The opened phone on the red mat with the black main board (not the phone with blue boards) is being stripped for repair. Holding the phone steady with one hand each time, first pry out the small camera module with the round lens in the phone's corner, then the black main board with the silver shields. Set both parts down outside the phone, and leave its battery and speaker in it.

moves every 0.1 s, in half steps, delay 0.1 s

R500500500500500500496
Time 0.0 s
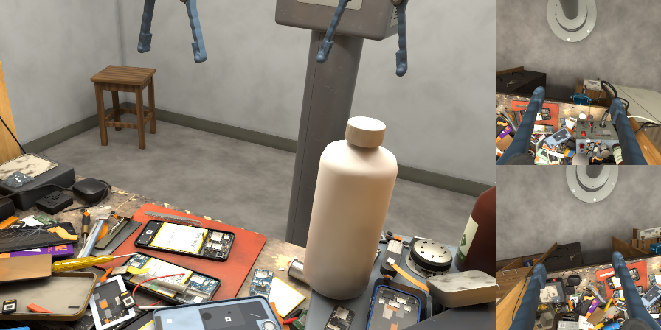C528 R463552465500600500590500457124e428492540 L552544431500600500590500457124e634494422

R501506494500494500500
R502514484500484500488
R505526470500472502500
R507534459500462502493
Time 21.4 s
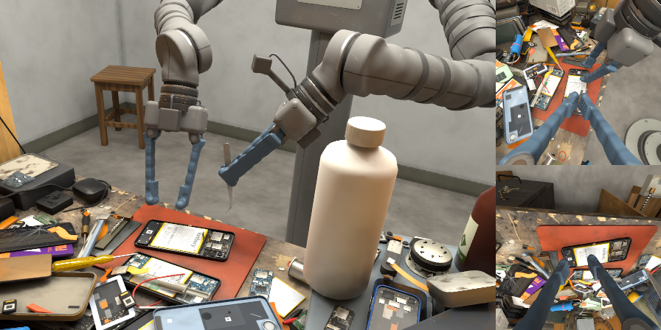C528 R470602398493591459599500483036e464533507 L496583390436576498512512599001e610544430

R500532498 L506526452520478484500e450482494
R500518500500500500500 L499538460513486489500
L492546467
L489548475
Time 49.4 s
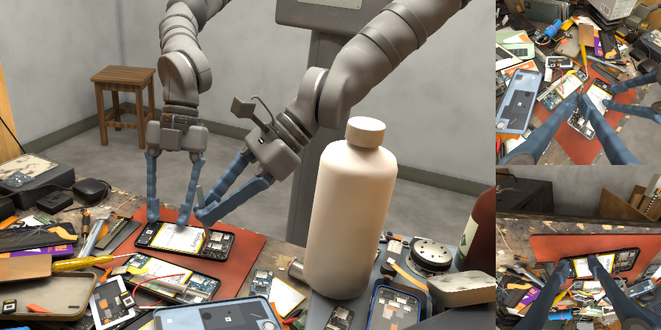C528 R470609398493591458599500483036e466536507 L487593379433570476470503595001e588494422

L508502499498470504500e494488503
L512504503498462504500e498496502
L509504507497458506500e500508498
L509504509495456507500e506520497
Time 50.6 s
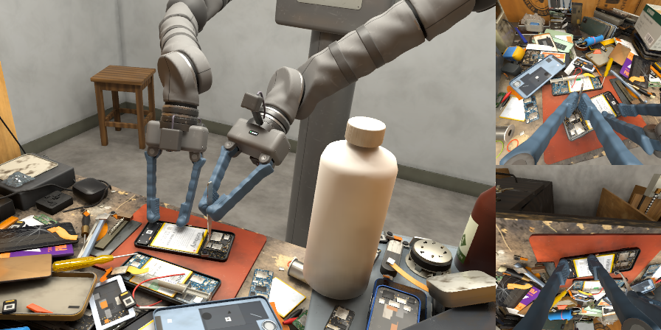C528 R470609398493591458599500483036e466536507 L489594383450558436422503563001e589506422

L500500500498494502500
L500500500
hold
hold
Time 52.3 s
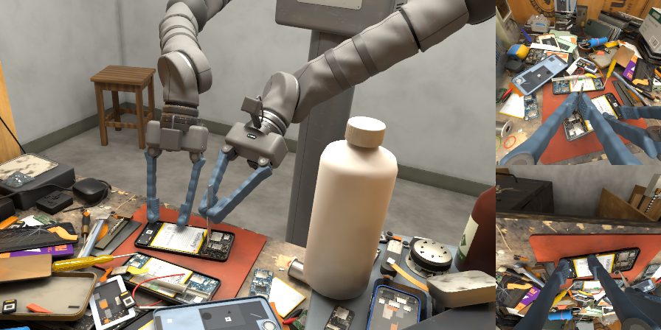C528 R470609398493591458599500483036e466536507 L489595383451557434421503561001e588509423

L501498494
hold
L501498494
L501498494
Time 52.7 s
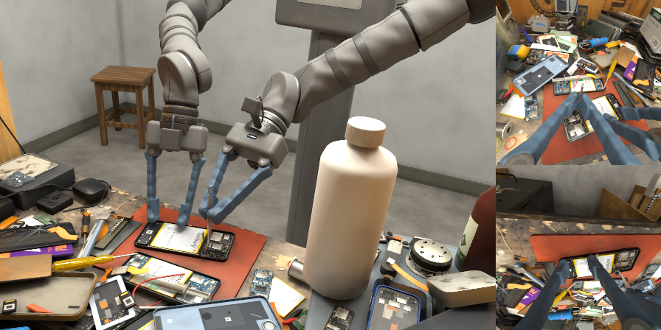C528 R470609398493591458599500483036e466536507 L489595382451557434421503561001e589509423

L501498494
L501498494
L500498496
L500498496
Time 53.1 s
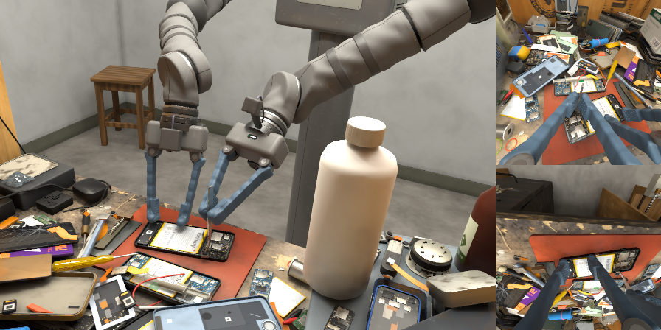C528 R470609398493591458599500483036e466536507 L489595381451557434421503561001e589509423

hold
hold
hold
hold
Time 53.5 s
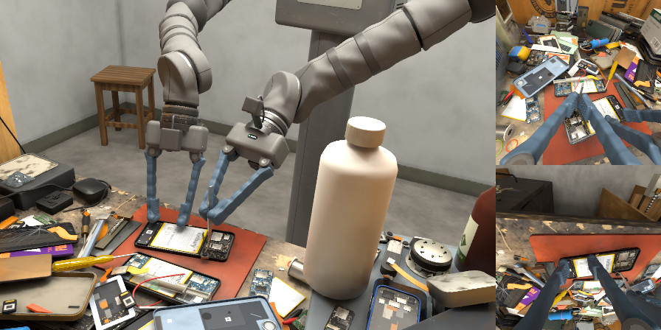C528 R471609398493591458599500483036e466536507 L490595381451557434421503561001e589508423

hold
hold
hold
hold
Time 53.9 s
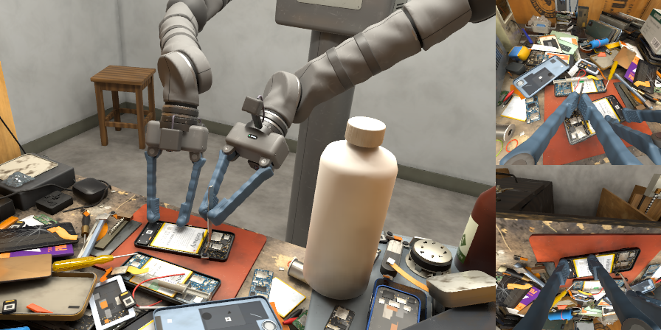C528 R471609398493591458599500483036e466536507 L489595381451557434421503561001e589508422

L500500498
L500500496
L501500494
L501498492
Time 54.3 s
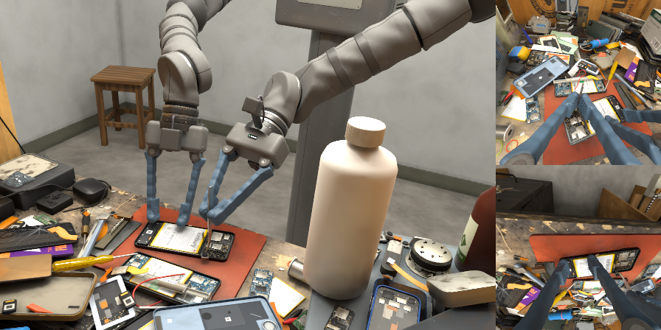C528 R471609398493591458599500483036e466536507 L490594381451557434421503561001e589508422

L501500492
L501500492
hold
hold
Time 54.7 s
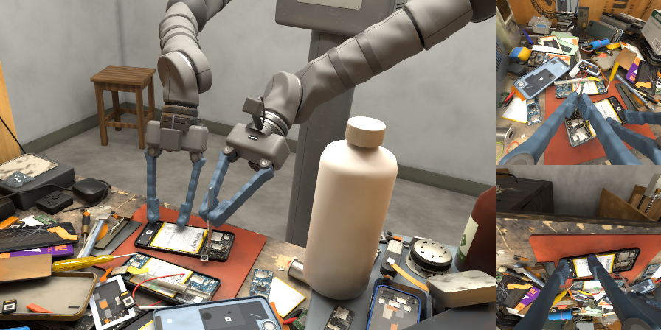C528 R471609398493591458599500483036e466536507 L490594379451557434421503561001e589508422

hold
L502496502
L502494504
L503490506
L503490508
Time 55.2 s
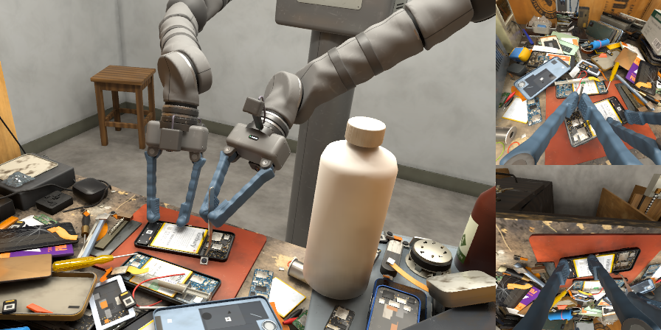C528 R471609398493591458599500483036e466536507 L490594380451557434421503561001e589508422

L503492510
L503498512
hold
L502504504
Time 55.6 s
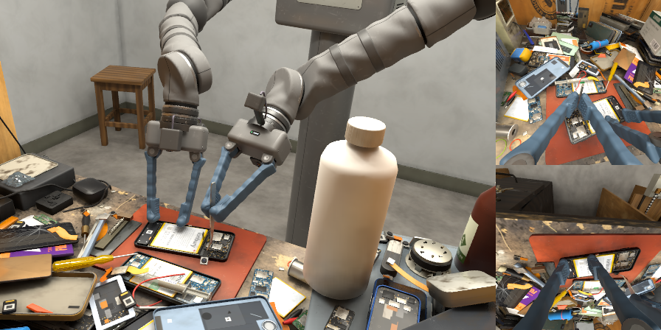C528 R471609398493591458599500483036e466536507 L490593381451557434421503561001e590507422

L500506500
L500506498
L498504496
L498504496
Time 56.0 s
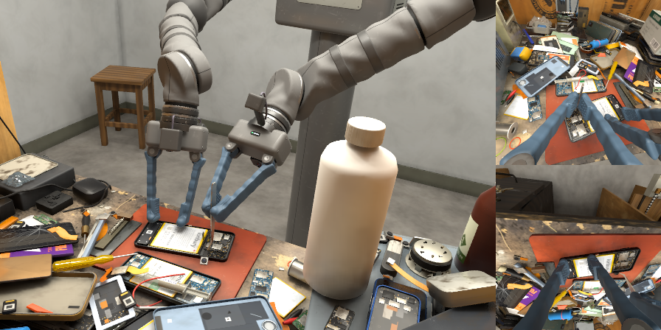C528 R471609398493591458599500483036e466536507 L491594382451557434421503561001e590508422

L498504496
L498504496
hold
L500502498
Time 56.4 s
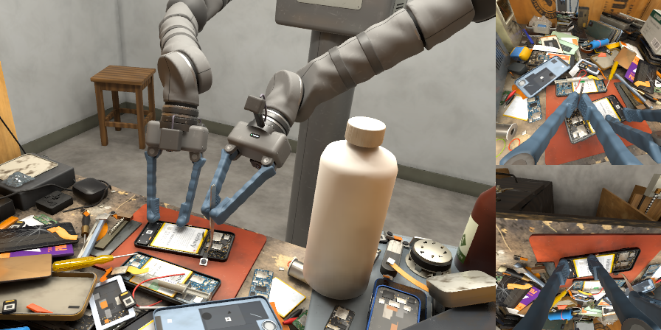C528 R471609398493591458599500483036e466536507 L490594381451557434421503561001e590508422

hold
hold
hold
hold
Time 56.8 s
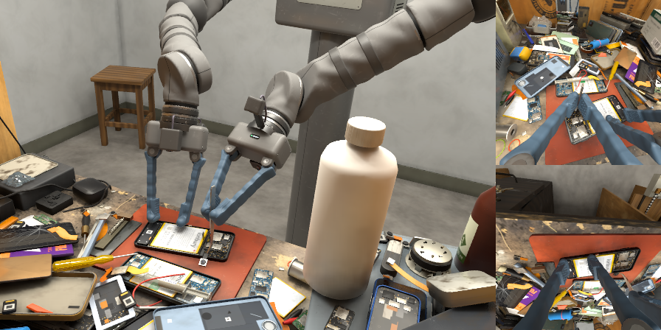C528 R471609398493591458599500483036e466536507 L490594381451557434421503561001e590508422

hold
hold
L498502498
hold
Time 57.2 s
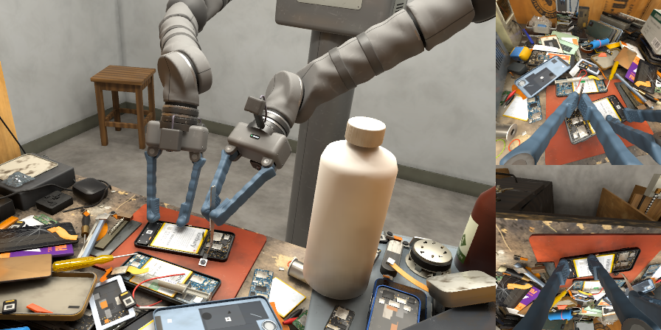C528 R471609398493591458599500483036e466536507 L490594381451557434421503561001e590508422

L496504496
L497504494
hold
L497502494
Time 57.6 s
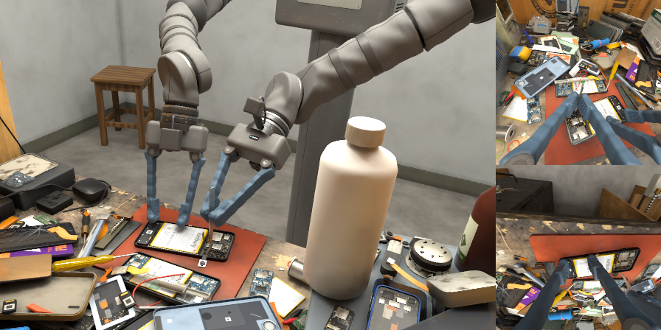C528 R471609398493591458599500483036e466536507 L490595380451557434421503561001e589509422

L499502494
L499504494
L499506494
L499506494
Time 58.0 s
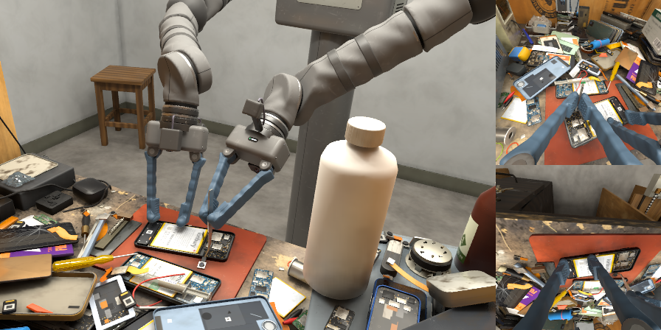C528 R471609398493591458599500483036e466536507 L490595379451557434421503561001e589509423

L499506494
hold
L498504498
hold
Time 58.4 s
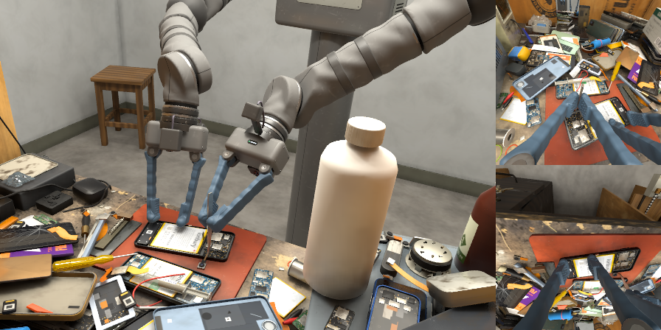C528 R471609398493591458599500483036e466536507 L490596378451557434421503561001e589510423

hold
hold
L498500496
L499500494
L499500490
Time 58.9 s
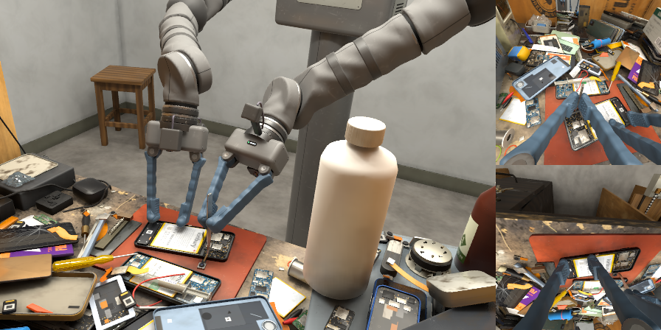C528 R471609398493591458599500483036e466536507 L489596378451557434421503561001e588510423

L499500490
L497500490
L497500492
hold
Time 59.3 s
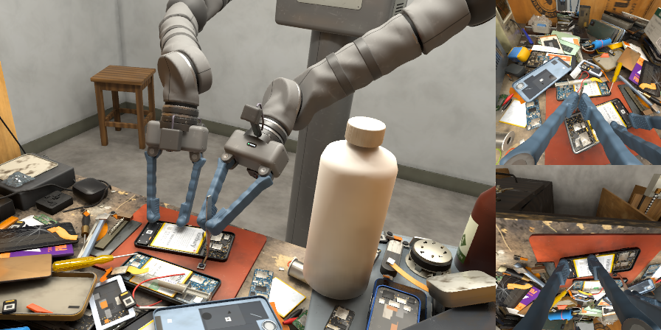C528 R471609398493591458599500483036e466536507 L489596376451557434421503561001e588510423

hold
hold
hold
L502494504
L505488509502500498500e510492497
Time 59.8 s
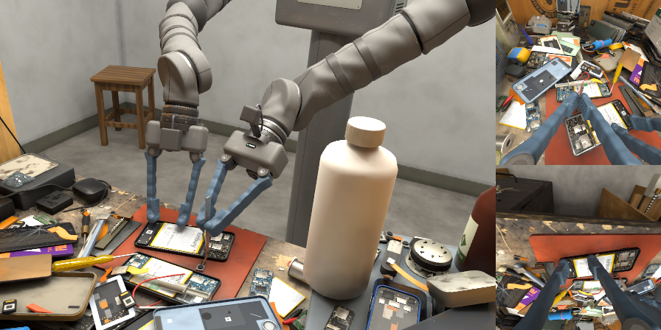C528 R471609398493591458599500483036e466536507 L489596376451557434421503561001e588510423

L507480513511500491500e511480495
L506478517518500486500
L502484520527500479500
L499492526533500474500e471446505
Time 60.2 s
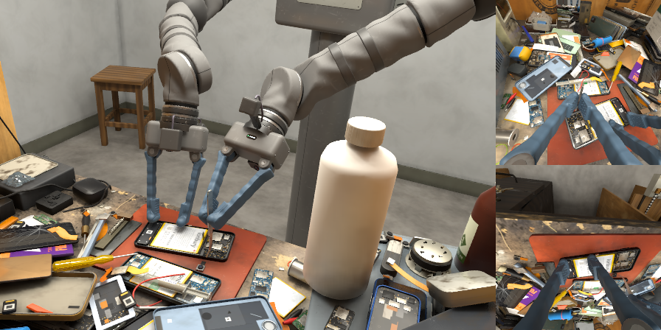C528 R471609398493591458599500483036e466536507 L490593378455564438421503561001e589505422

L497500530538500470500e465458508
L498504532540500468500e462468512
L496504534540500468500
L496506536540500468500
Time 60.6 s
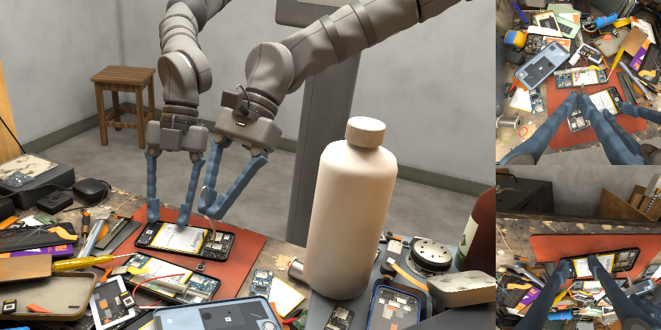C528 R471609398493591458599500483036e466536507 L490594383467582453421504562001e583499424

L496506536540500468500
L496506536540500470500
L496508532535500474500
L497510526529500479500
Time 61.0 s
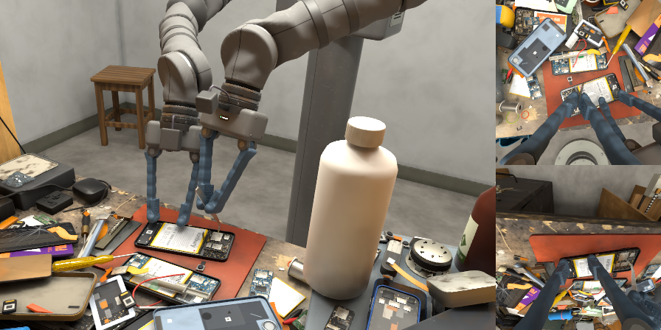C528 R471609398493591458599500483036e466536507 L489594388481594471422503562001e575500427

L498516518520500486500
L499518512513500489500
hold
hold
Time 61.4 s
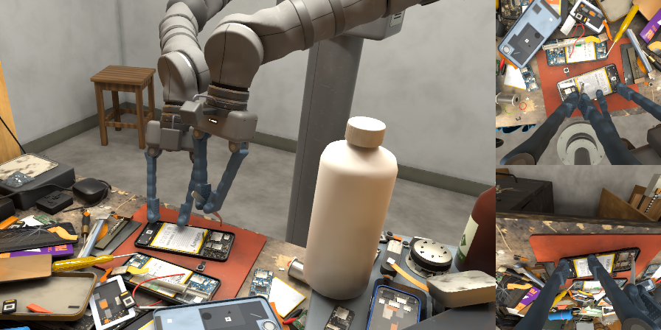C528 R471609398493591458599500483036e466536507 L489597390488597480422503563001e571504429

hold
L500502500
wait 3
L498502498
L498504498
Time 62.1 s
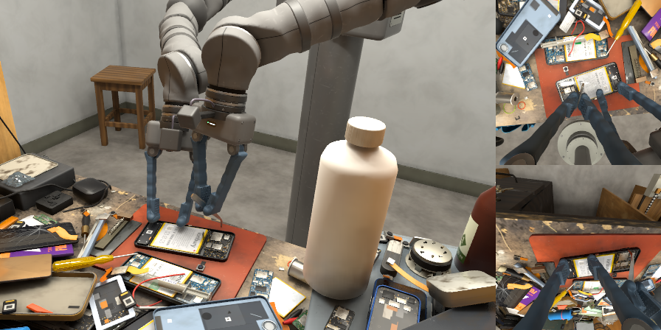C528 R471609398493591458599500483036e466536507 L489597390488597480422503563001e570505429

L496506498
hold
L498504498
L498504498
